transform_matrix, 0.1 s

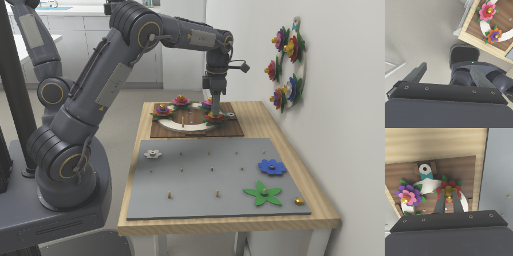R 538 -52 61, 0 0 -100, -31 -95 0, 17. L 299 278 252, 0 0 -100, 0 -100 0, 110. Base. Camera 127 -875 473, 33 82 -47, 93 -37 1
right matrix: 0.950 -0.313 0.001 0.538 -0.313 -0.950 -0.002 -0.052 0.002 0.002 -1.000 0.061; gripper: 0.017
left matrix: 1.000 0.000 -0.002 0.299 0.000 -1.000 -0.001 0.278 -0.002 0.001 -1.000 0.252; gripper: 0.110
base: 0.000 0.000 0.000

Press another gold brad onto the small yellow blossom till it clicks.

right matrix: 0.950 -0.313 0.000 0.538 -0.313 -0.950 0.001 -0.052 0.000 -0.001 -1.000 0.061; gripper: 0.000
left matrix: 1.000 0.000 -0.003 0.299 0.000 -1.000 0.000 0.278 -0.003 0.000 -1.000 0.251
